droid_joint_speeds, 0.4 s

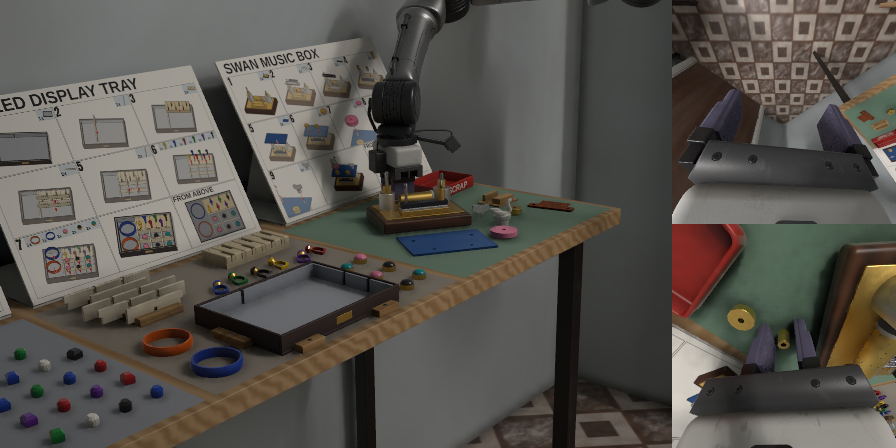R joints 29 90 -61 83 94 -58 -128, 339 -680 14, 0 0 -100, 87 50 0, 26. L joints 88 10 -82 91 88 -97 81, 497 -48 232, 0 0 -100, 0 -100 0, 94. Torso joints 368. Base. Camera 1998 -544 479, -95 -14 -29, -14 99 -3

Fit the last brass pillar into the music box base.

[0.00, 0.00, 0.00, 0.00, 0.00, 0.00, 0.00, 1.00, 0.00, 0.00, 0.00, 0.00, 0.00, 0.00, 0.00, 0.00, 0.000, 0.000, 0.000, 0.000]
